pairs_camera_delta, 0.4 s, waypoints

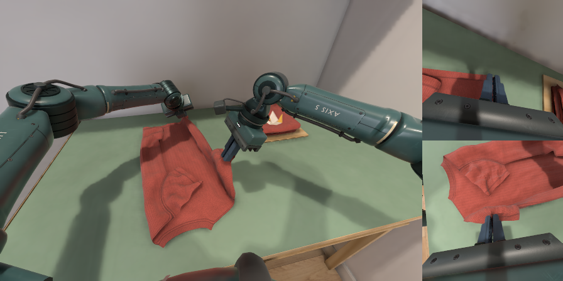R 44 41 474, -39 72 57, -33 -69 64, 4. L -122 -117 750, 7 17 98, 94 -35 0, 4. Base. Head 11 39. Camera 439, 0 -78 -63

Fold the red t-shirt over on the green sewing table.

R: position x=-38 y=+5 z=-16 rotation rx=+4.7 ry=+4.3 rz=-3.9 grip=+2 | L: position x=-16 y=+0 z=-6 rotation rx=-0.5 ry=+3.0 rz=-4.8 grip=+2 | base forward=+0 left=+0 turn_left=+0.0
